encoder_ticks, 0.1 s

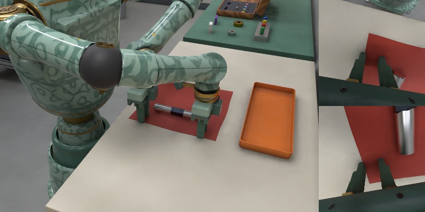R joints 101 13 -108 78 -111 87 -147, 539 -48 13, 0 0 -100, -11 99 0, 25. L joints 109 -4 -114 104 115 -76 132, 350 -66 13, 0 0 -100, -11 99 0, 25. Torso joints 278. Base. Camera 739 -704 591, -37 72 -59, 89 46 0
3197,2192,820,2932,789,3037,371,25,3289,2000,755,3226,3357,1180,3555,25,278,0,0,2048

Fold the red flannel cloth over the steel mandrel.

3193,2190,818,2928,788,3035,370,25,3285,2000,751,3225,3354,1182,3555,25,277,0,0,2048
